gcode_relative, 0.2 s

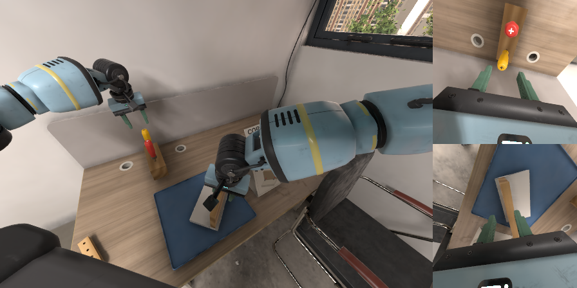R 430 56 158, 12 10 -99, 5 99 11, 40. L 617 461 249, 17 7 -98, -68 73 -7, 55. Base. Camera 191 20 580, 73 18 -66, 23 -97 0

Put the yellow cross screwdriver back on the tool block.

T1 G91 G1 X-12.5 Y-10.5 Z10.5 A3.8 B-4.8 C-0.1 S39.8
T2 G91 G1 X-14.8 Y-5.5 Z9.6 A2.0 B-6.0 C0.1 S54.7
